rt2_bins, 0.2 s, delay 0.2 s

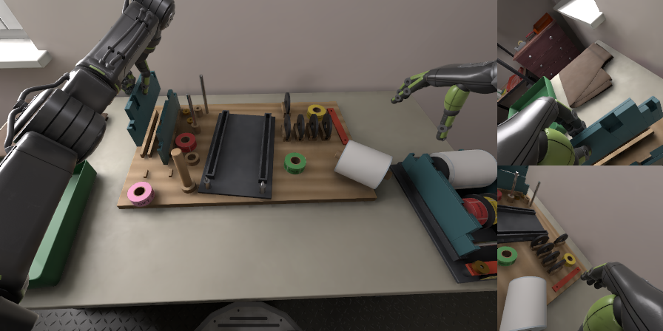R 486 -356 221, 6 4 -100, 90 43 8, 96, tips 15 -12 123, 21 106 124, 4 106 126, -12 107 122, -28 105 102. L 640 286 178, 0 -1 -100, 2 -100 1, 6, tips 15 -35 124, 23 -57 125, 7 -56 125, -10 -42 56, -22 -42 51. Base. Head 0 52. Camera 99 -2 545, 62 0 -79, 0 -100 0

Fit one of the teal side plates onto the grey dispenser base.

0 128 128 128 128 128 128 0 128 128 128 128 128 128 128 128 128 128 128 128 128 128 128 124 112 161 124 128 124 255 128 128 128 128 128 128 128 128 128 128 128 128 128 128 128 128 128 128 128 128
